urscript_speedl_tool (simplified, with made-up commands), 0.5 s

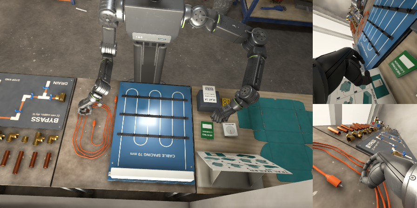R -307 1126 492, -4 91 -42, -99 -8 -8, 0, tips 14 32 90, 17 47 92, 5 37 60, -8 34 52, -18 33 48. L 395 957 405, 3 91 -42, 100 0 6, 13, tips 14 -22 91, 14 -57 92, 5 -37 62, -8 -34 56, -18 -33 50. Base. Camera 1137, 8 89 46, 100 -9 0

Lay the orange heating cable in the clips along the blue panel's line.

right: speedl(in_tool([-0.004, -0.009, 0.011, 0.00, 0.00, 0.00]), a=5)
right: rq_move(239)
right: set_thumb([0.000, -0.002, 0.000])
right: set_index([-0.002, 0.002, 0.000])
right: set_middle([0.000, 0.000, 0.000])
right: set_ring([0.000, 0.000, 0.002])
right: set_little([0.000, 0.000, 0.000])
left: speedl(in_tool([0.000, 0.000, 0.000, 0.00, 0.00, 0.00]), a=5)
left: rq_move(213)
left: set_thumb([0.000, 0.000, 0.000])
left: set_index([0.000, 0.000, 0.000])
left: set_middle([0.000, 0.000, 0.000])
left: set_ring([0.000, 0.000, 0.000])
left: set_little([0.000, 0.000, 0.000])
set_base([0.000, 0.000, 0.000])
